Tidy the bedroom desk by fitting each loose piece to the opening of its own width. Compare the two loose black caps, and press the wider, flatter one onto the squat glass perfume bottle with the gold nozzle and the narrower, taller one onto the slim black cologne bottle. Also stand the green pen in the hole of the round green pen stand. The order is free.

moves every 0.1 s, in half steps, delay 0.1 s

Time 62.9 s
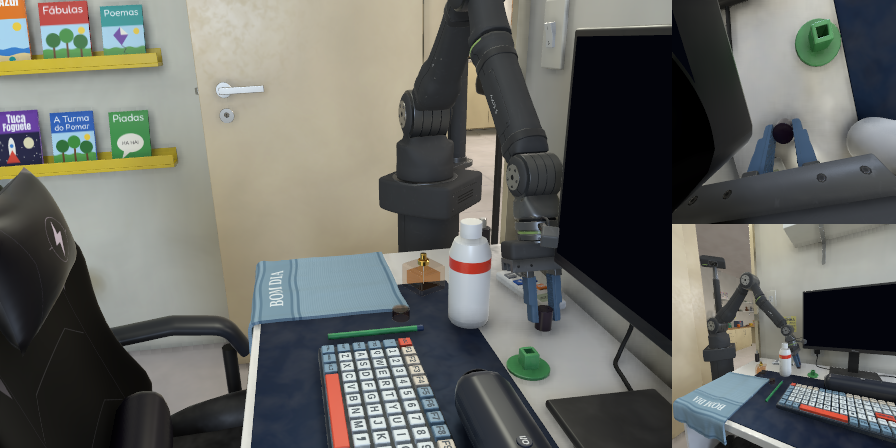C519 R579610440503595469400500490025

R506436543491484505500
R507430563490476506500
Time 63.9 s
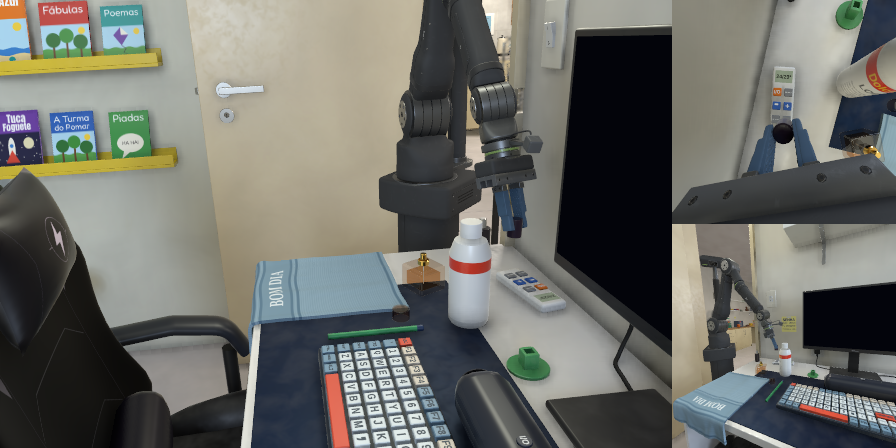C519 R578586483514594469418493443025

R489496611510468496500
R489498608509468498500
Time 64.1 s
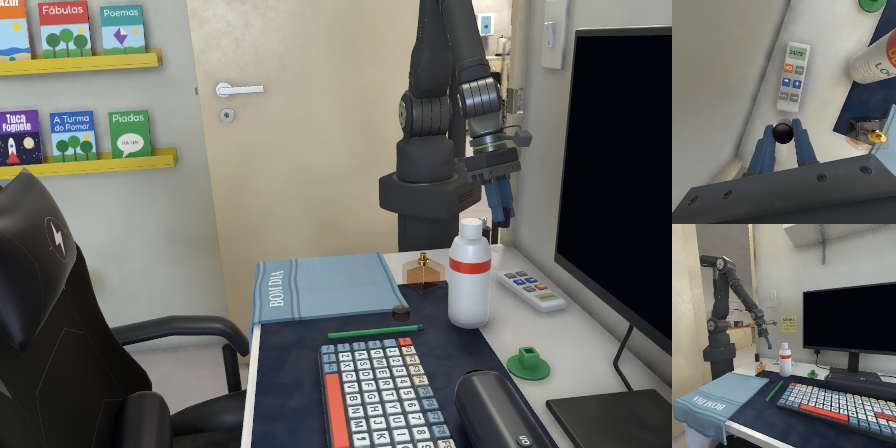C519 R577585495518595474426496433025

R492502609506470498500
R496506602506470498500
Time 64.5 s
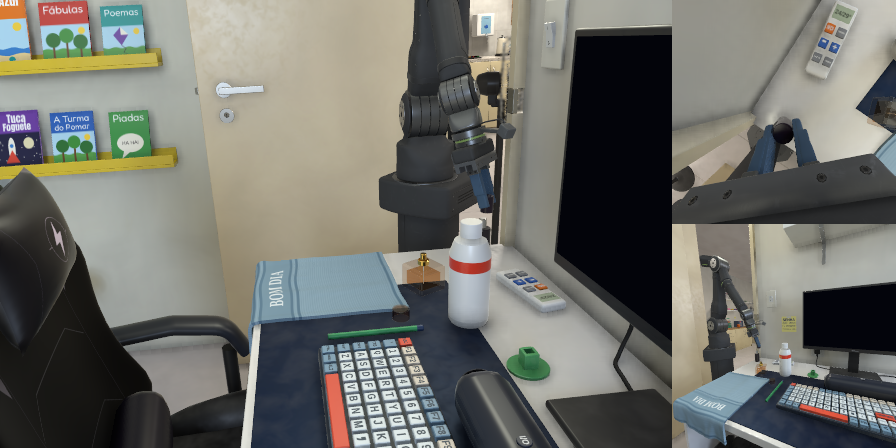C519 R576586517525595482443500418025

R500508516500492500500
hold
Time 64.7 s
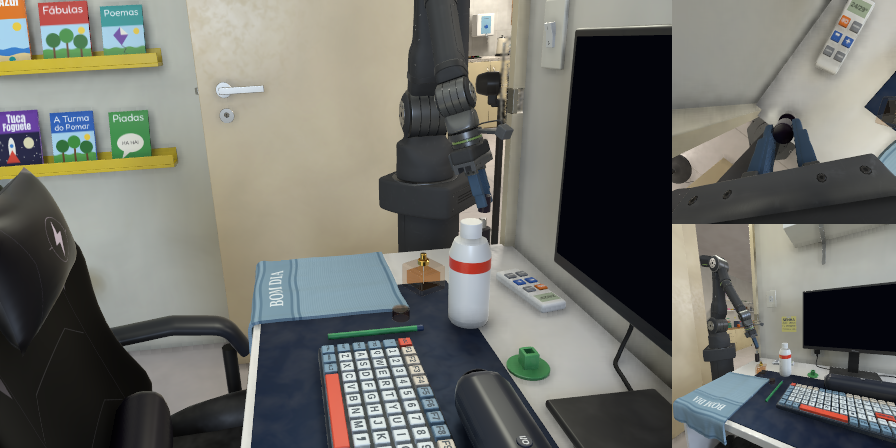C519 R576587520526595484446500416025

hold
hold
hold
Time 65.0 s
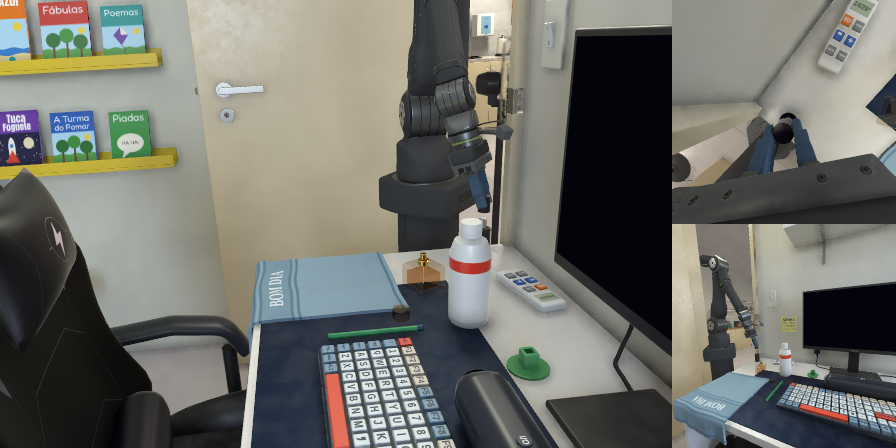C519 R576587520526595484447500415025

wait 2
R497506497
R496510495
R497510497
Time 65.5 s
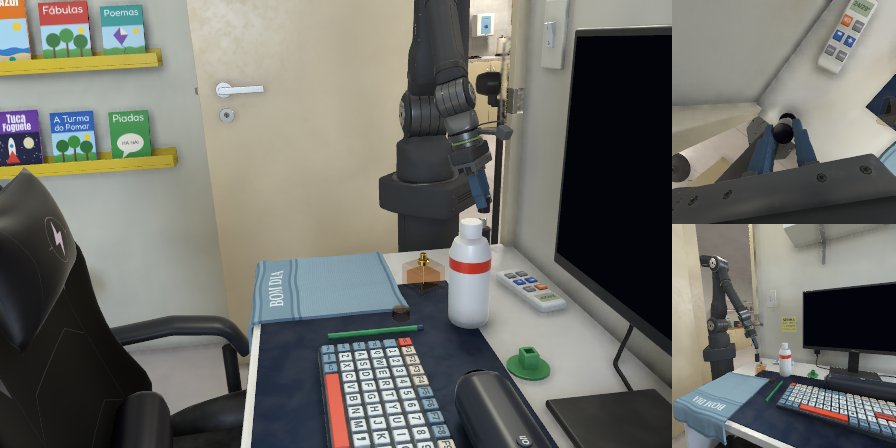C519 R575587520526595484447500415025

R500510500
R500516500
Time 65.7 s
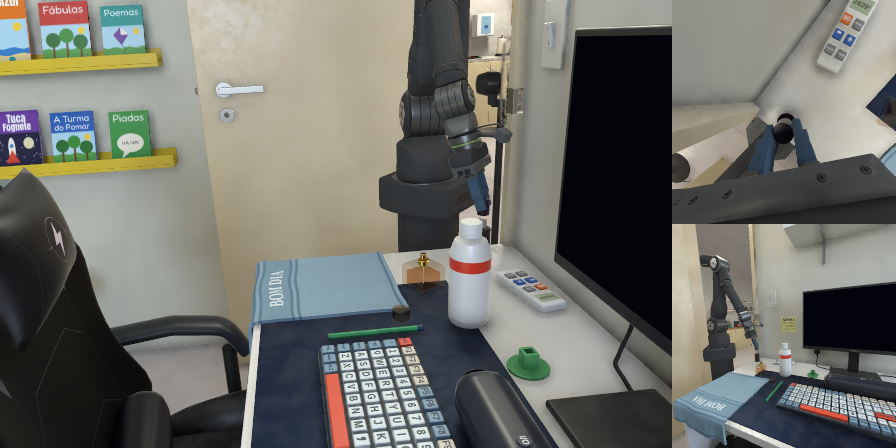C519 R575588520526595483447500415025

R500522500
R500524500
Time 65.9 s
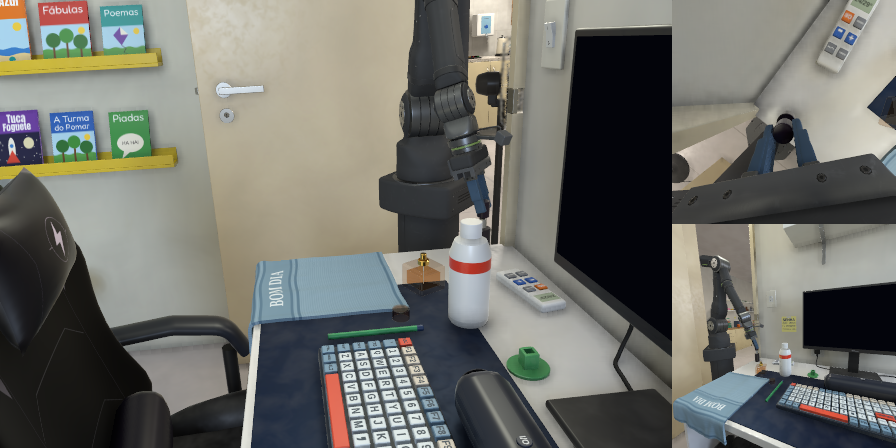C519 R575590520526595483447500415025

R498522501
R498520501
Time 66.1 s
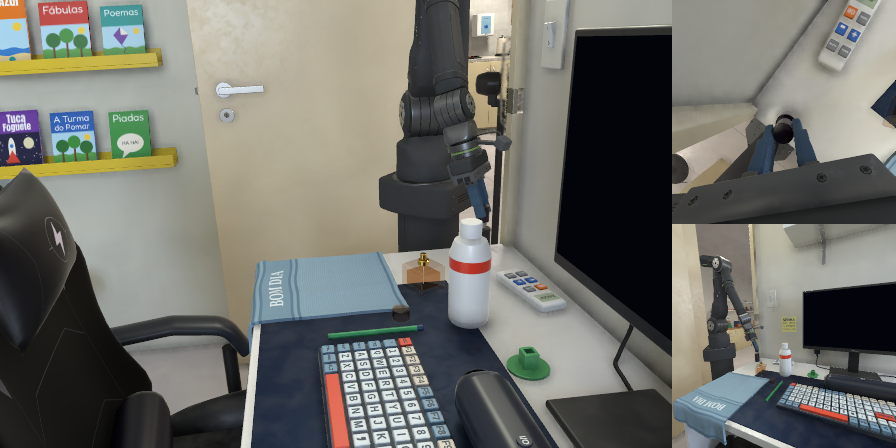C519 R575593520526595484447500415025

R500518500
R500514500
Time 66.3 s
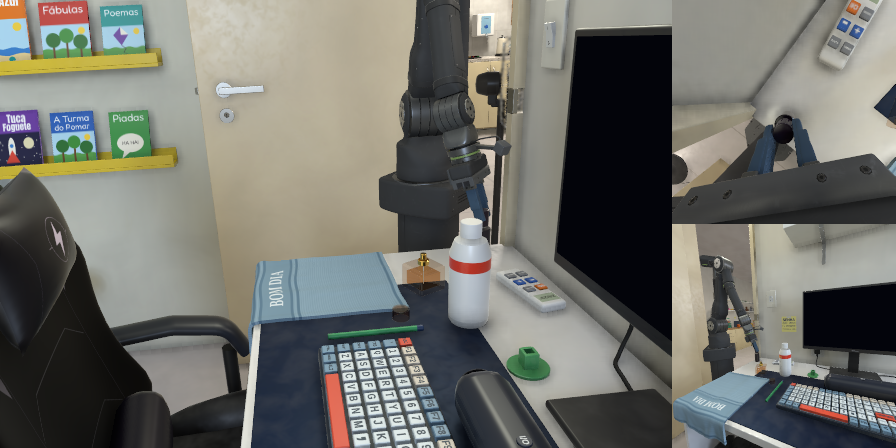C519 R575595520526595483447500415025

R500514500
R502516499
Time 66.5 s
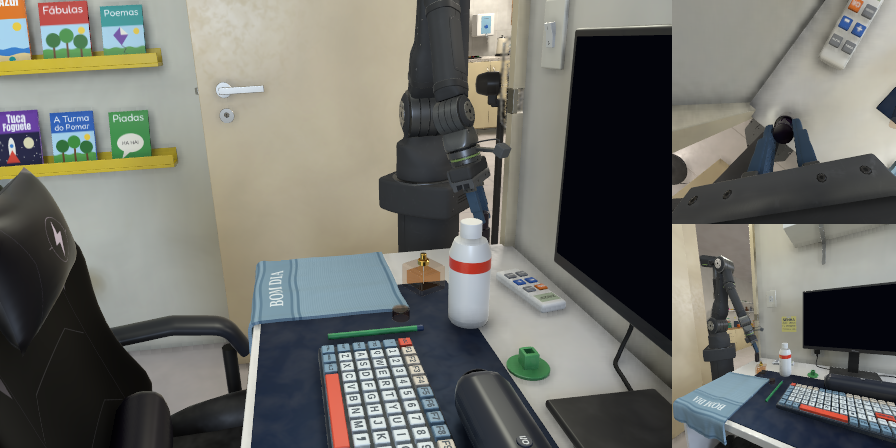C519 R575596520526595483447500415025

R502518499
hold
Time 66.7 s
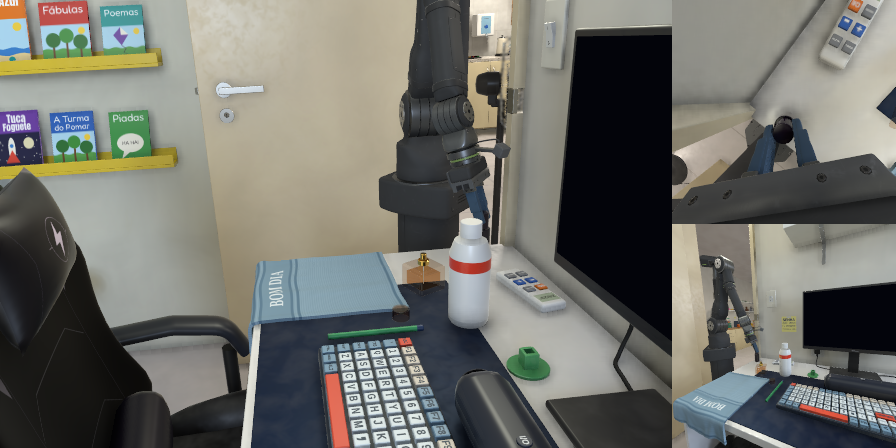C519 R575596520527595483447500415025

R502516499
R502508499
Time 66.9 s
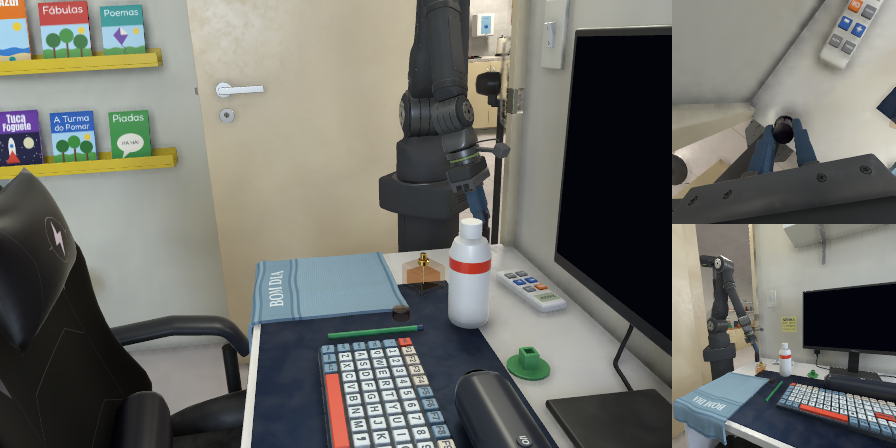C519 R575596520527595483447500415025

R502502499
R502500499
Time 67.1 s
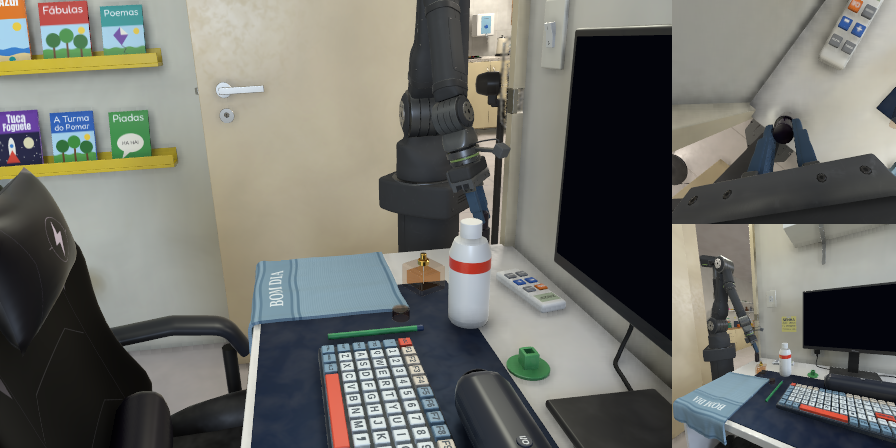C519 R575596520526595483447500415025

hold
hold
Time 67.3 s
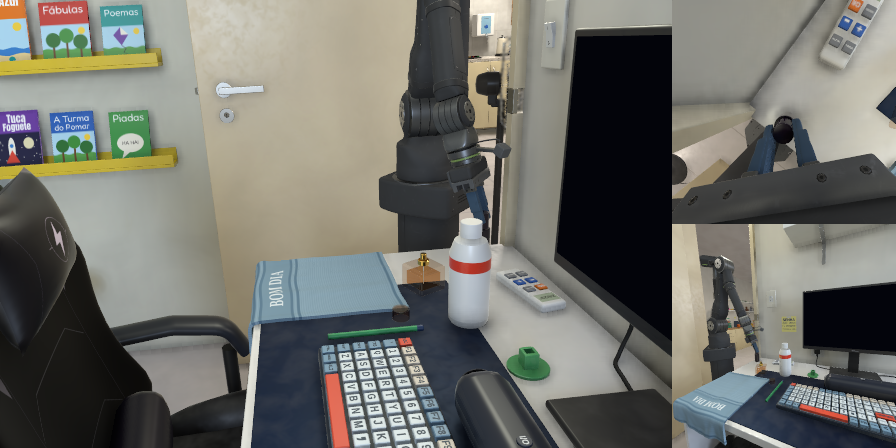C519 R575596520526595484447500415025

R500500500500500500525
hold
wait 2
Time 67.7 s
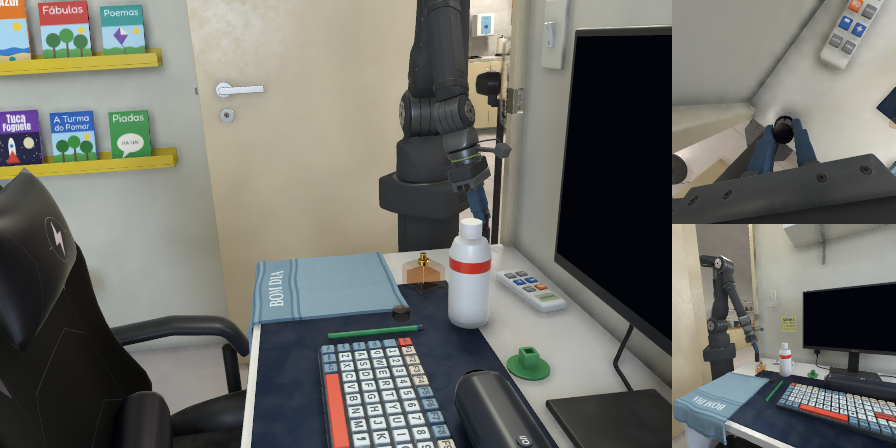C519 R575596520526595484447500415025

hold
hold
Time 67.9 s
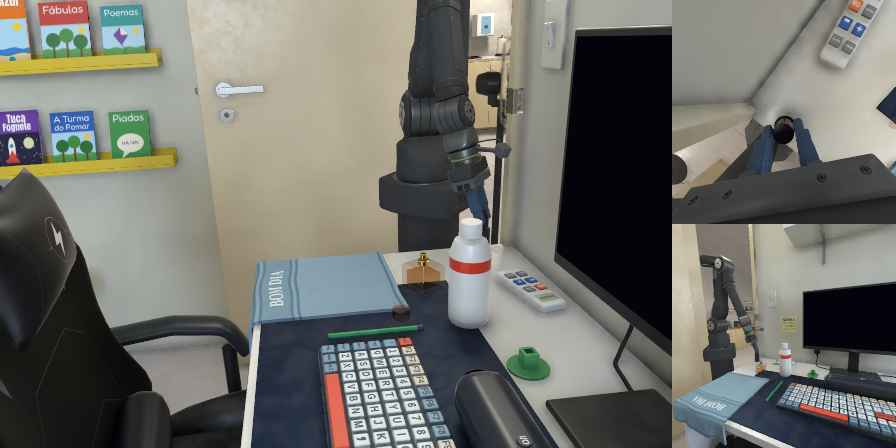C519 R575596520526595484447500415040

R500496500
R496476501
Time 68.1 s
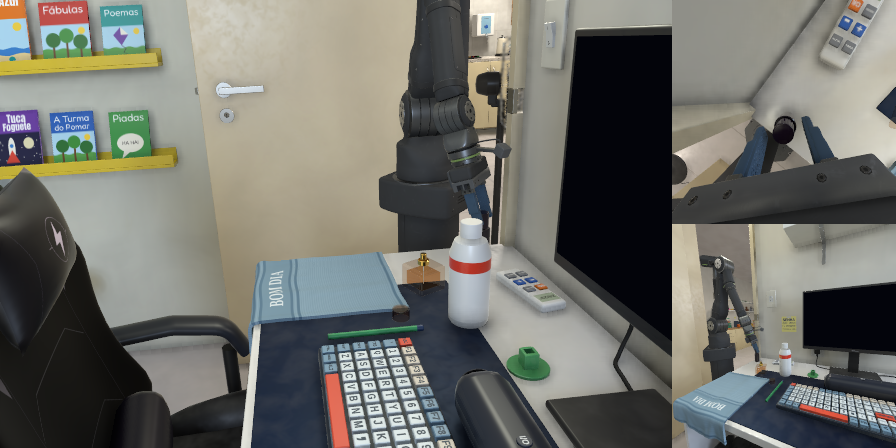C519 R575596520526595484447500415050

R487454498
R472442480504504499500
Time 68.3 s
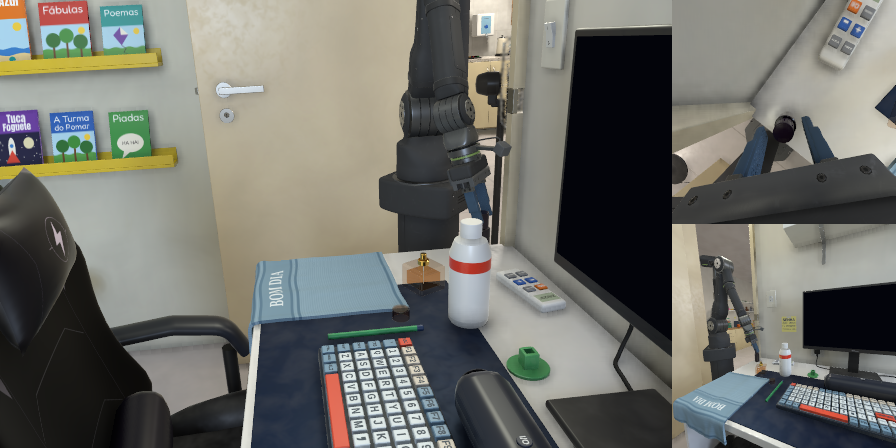C519 R575594520526595484447500415050

R455446455508510501500
R442466434510514502500
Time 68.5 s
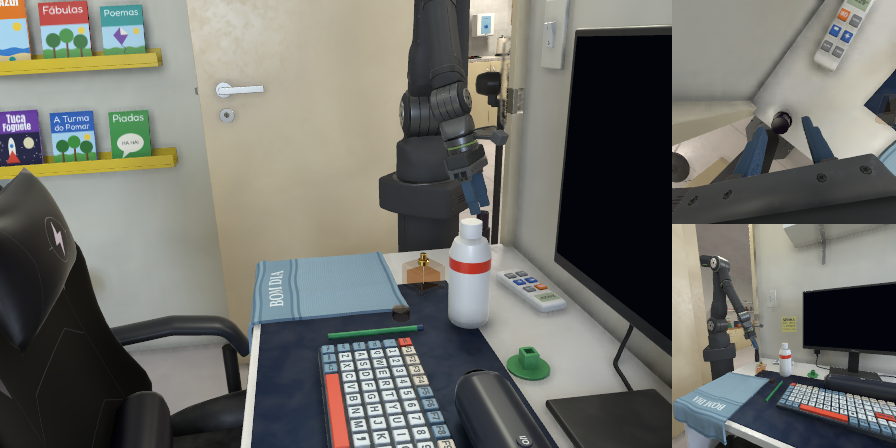C519 R572587518526595484446501416050

R437492422511516504500
R433508415511516504500
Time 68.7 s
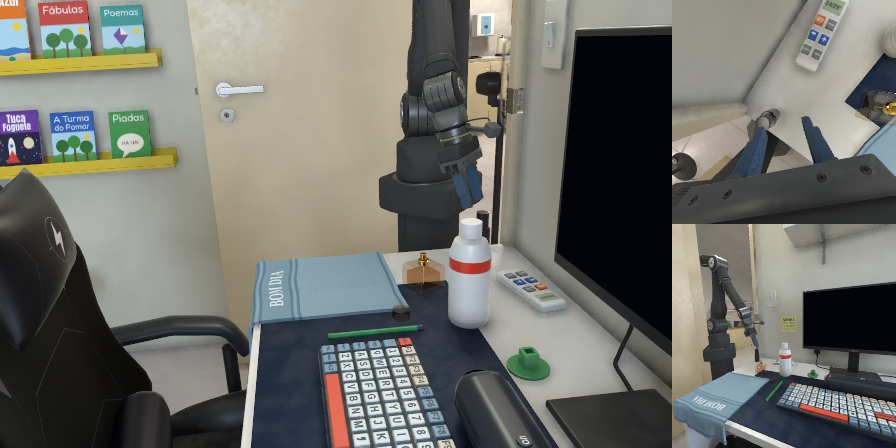C519 R566583512525596486442503419050

R434512416510516502500
R434514416508514503500
